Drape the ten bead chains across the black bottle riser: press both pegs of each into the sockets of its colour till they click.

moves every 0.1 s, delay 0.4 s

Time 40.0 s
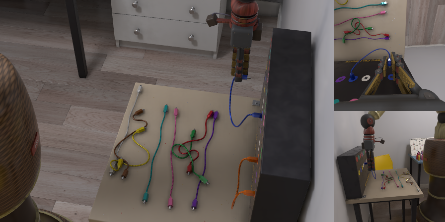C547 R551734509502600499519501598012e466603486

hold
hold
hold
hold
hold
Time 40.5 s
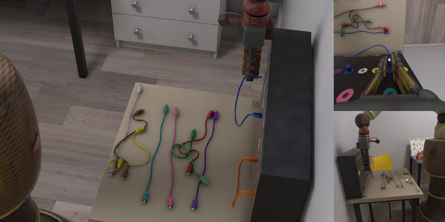C547 R557733509503600499519500598012e468606486

hold
hold
R501498499500499500500
R504498498501498501500
R506498497
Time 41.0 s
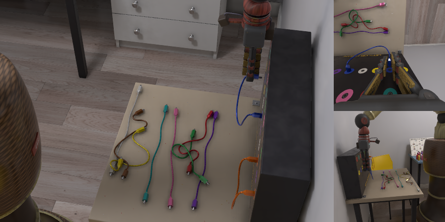C547 R557734509503600499519500598012e468607486

R507498497
R507497498
R507497498
R510496497
R513495496
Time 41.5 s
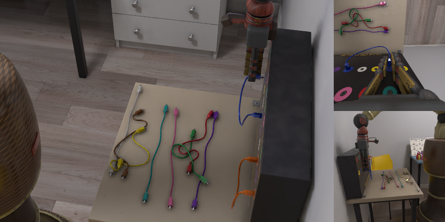C547 R559734508502600500517500599012e470608485

hold
hold
R502496499
R498497499
R498497499
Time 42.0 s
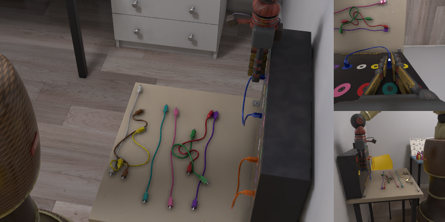C547 R561733508500600500517500599012e472612485

R498497499
hold
hold
hold
hold
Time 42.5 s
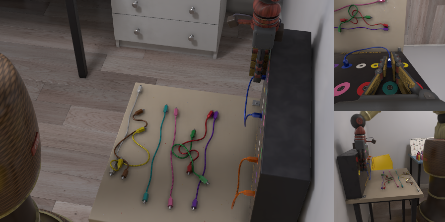C547 R562733508501600500517499599012e472611485

hold
hold
hold
hold
hold
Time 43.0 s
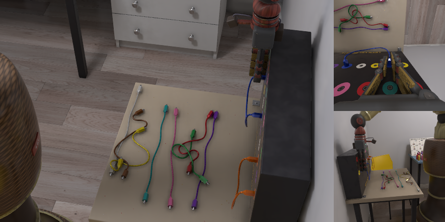C547 R562734508501600500517500599012e471611485

hold
R498497499499500499512
hold
hold
hold
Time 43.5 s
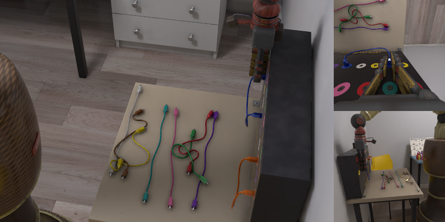C547 R562734508502600500517500599012e471610485

hold
hold
R496494499
R489487499
R476482496501502500500
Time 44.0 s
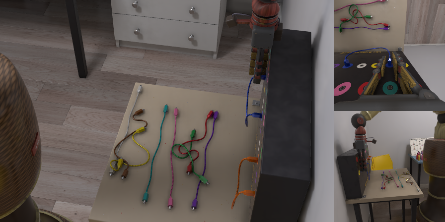C547 R561733508502600499517500599021e471610485

R457485490500507500500
R446493481500514500500
R445503471500522500500
R453512460500529501500
R464518451501533501500
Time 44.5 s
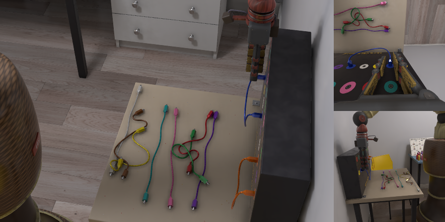C547 R557730507502600500518500598024e468604484

R473519446501536501500
R479519443500538501500
R483518442500539501500
R484519442500540501500
R485520442500539500500
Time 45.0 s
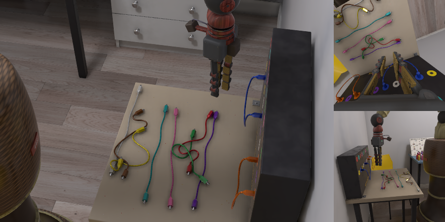C547 R532733491503600499557499582024e457589476

R487521442499536500500
R486525443499532500500
R488531448499528500500
R490535457500522500500
R493535470500513500500
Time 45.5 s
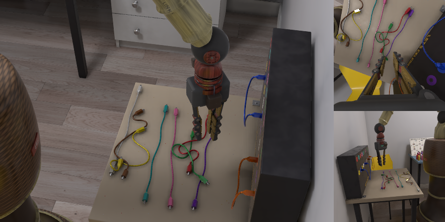C547 R524742464501600499595500532024e458591461

R496530483
R498522493
R499513498499500499500
hold
R499499500
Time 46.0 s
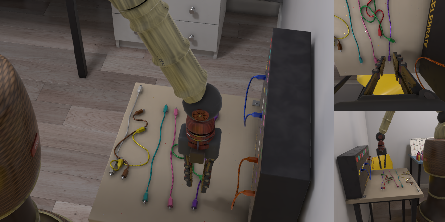C547 R519759438499600499598501482024e462602446

hold
hold
hold
hold
R499499501
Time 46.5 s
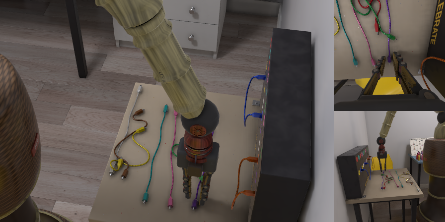C547 R518767434500600499598500479024e465607444

hold
hold
R500498500
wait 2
R498502500
R498507500
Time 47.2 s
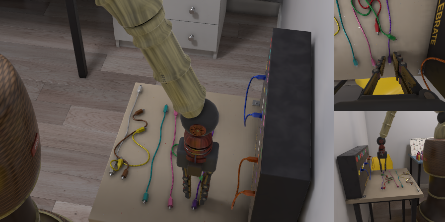C547 R518768435500600498598500479024e465608445

R499510500
R499510500
R499508500
R498505500
R499502499
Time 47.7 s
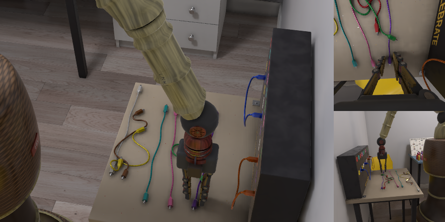C547 R518769435500600498598500480024e465609445

R498502499500500500490
R498502499500500500490
R499502500499500500490
hold
hold
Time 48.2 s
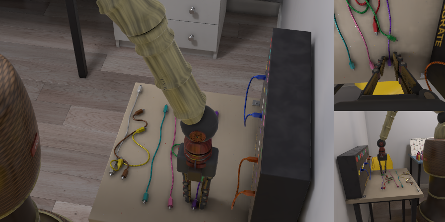C547 R518773435500600499598500480024e467612444

R498502499500500500477
hold
hold
hold
hold
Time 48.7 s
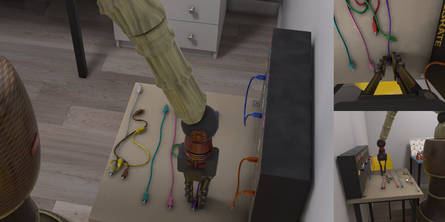C547 R519773435500600498598500479014e467612445

hold
hold
R497488500500498500500
R497472500500495500500
R499452499500485500500
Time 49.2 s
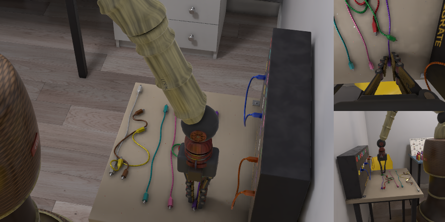C547 R519773435500600498598500479012e467612445

R499441500500473501500
R499438500500463501500
R499440500499458501500
R500443499499457501500
R500445500500456501500
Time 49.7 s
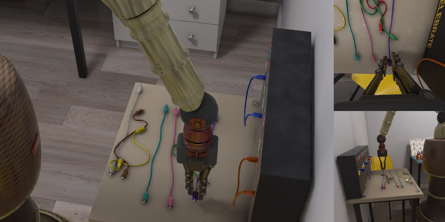C547 R518760435501600498600499495012e463604445

R499447500500457501500
R499449500500460501500
R499454500500465501500
R500459500500471500500
R500462502500475500500
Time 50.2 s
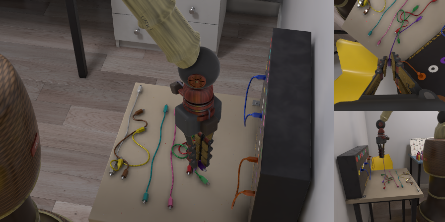C547 R518730435502600498576500565012e450583447

R501463503500478500500
R502466505500483501500
R502471507500488501500
R503478509500493500500
R504484512
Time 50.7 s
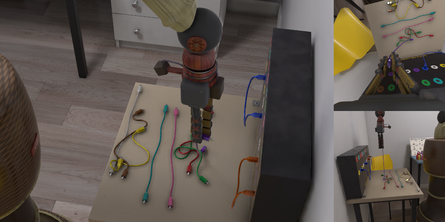C547 R518708436503600499530500596012e438571449

R507489518
R510490524500500500500
R511488529
R511483531
R511483533
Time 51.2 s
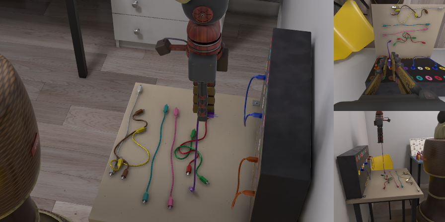C547 R521697441503600500514500599012e434566452

R512487534
R513491535
R513495535
R513498535
R513501536
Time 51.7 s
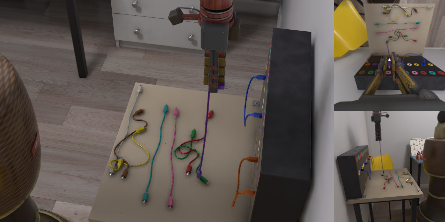C547 R527690457503600499514501599012e435565458

R513503536
R512507534
R510510528
R508511518
R501510495
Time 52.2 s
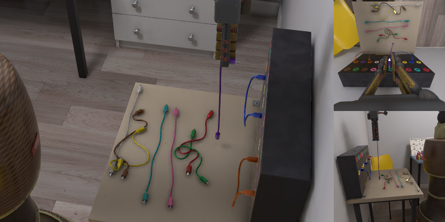C547 R535690476502600499514501599012e440569466

R495507473
R490506461
R491504459
R491506461
R492510462
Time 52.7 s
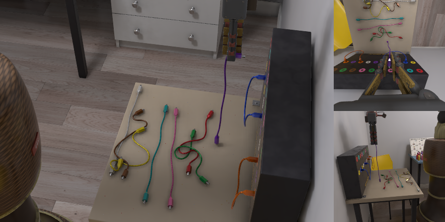C547 R539696484502600499514501599012e446574472

R492517463
R492524464
R491533461
R490539458
R491542455
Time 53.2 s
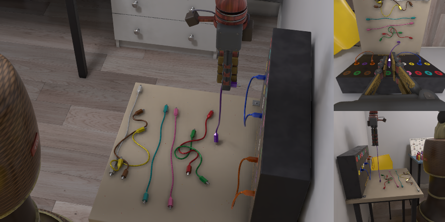C547 R535701464503600500514500599012e444573463

R495541454
R504538455
R514532460
R521522470
R522512482
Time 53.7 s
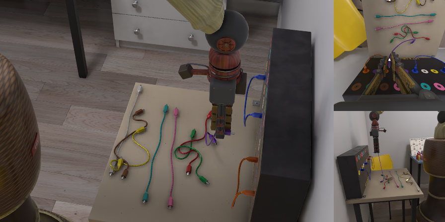C547 R531720443502600500514500599012e450580453

R516503492
R507499497
R502497500
hold
hold
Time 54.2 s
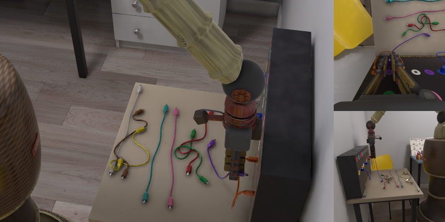C547 R539733427502600500514500599012e460593443

hold
hold
hold
hold
hold
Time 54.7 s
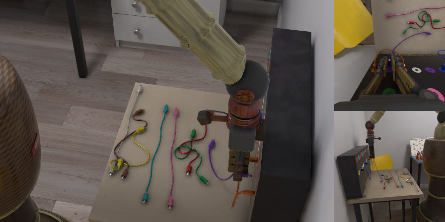C547 R541734426503600500514500599012e461595442

hold
hold
hold
hold
hold
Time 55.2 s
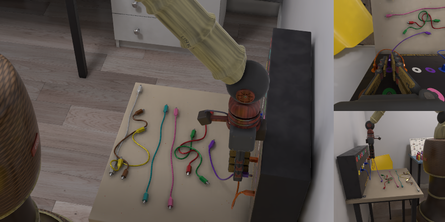C547 R541733426503600500514500599012e461595442

hold
hold
hold
hold
hold
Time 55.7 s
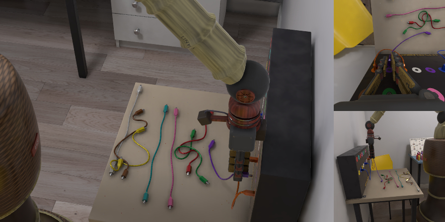C547 R541734426503600500514500599012e461595442

hold
hold
R501498499
R503498498
R505498498
R507498498500500500500
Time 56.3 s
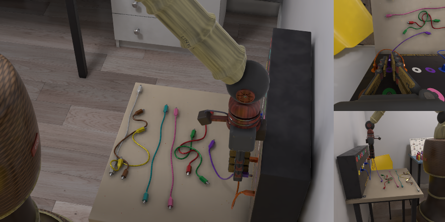C547 R541734426503600500514500599012e461595442

R507498498
R507497498
R511496498
R514496497
R513496497
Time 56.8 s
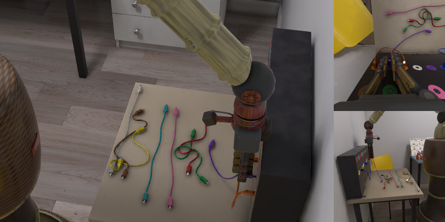C547 R544733426502600500514500599012e462596442

R511496497
R504497499
R499497500
R498498500
hold
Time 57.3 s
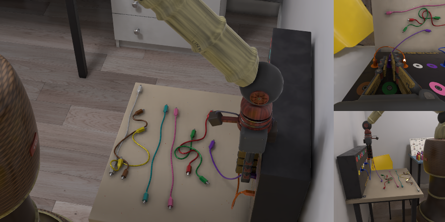C547 R545733425500600500514500599012e464599442

hold
R498497500500500500500
hold
hold
hold
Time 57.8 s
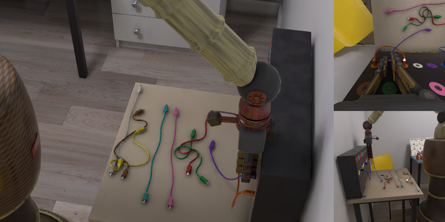C547 R545733425502600500515500599012e463598442

R498498500
hold
hold
hold
R498498500500500500512
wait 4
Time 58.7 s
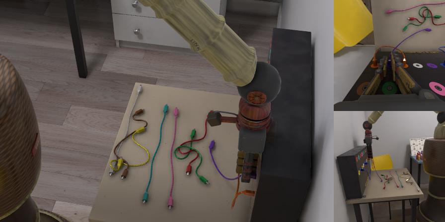C547 R545733425502600500515500599012e463597442

hold
R498497501
R491489503
R482482507500498499500
R466484517500490499500
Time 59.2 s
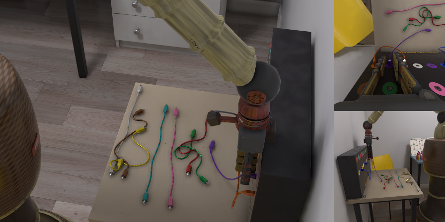C547 R545733425502600500515500599024e463597442

R454494529500481500500
R458508542500471500500
R472519549500464501500
R489526551499460501500
R501528550500459501500
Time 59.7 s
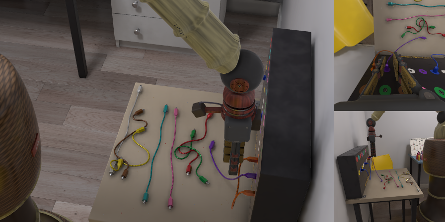C547 R535729430503600500505500600024e457590444

R506528549500459501500
R507530548500460500500
R508535546501462500500
R507540541501467500500
R505542528501477500500
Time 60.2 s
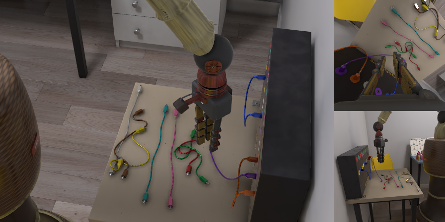C547 R527740456501600501441500581024e456589456

R503538516501487499500
R501528506
R499516501501499499500
R499506499
hold
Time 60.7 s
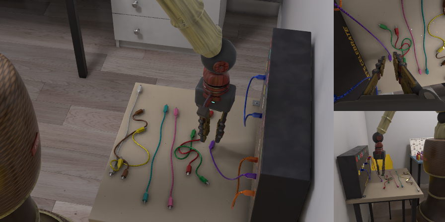C547 R530761476499600501407499536024e466605469

hold
hold
hold
R499498498
hold
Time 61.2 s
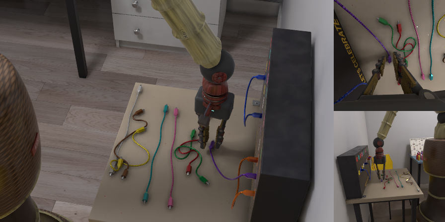C547 R530768478500600502406500534024e469612470

hold
R499498499
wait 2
R500503499500499500500
R501507499
R501510499
R501509499500500499500
R499507499
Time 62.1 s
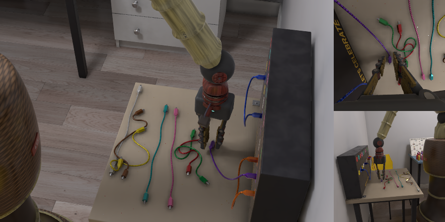C547 R530768477500600502406500534024e469612470

R498505499
hold
hold
R499502499500500500476
hold
